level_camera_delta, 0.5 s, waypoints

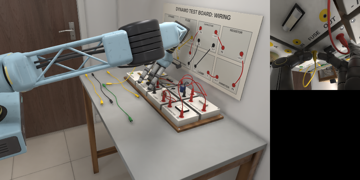R 87 447 1011, -44 90 5, -35 -12 -93, 13, tips 0 -19 158, 30 102 172, 0 17 161, -30 98 175. Camera 503, 0 46 89, 100 0 0

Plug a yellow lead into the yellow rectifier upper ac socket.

R505480500502500499505t500498500i500523484m500503499r500526482
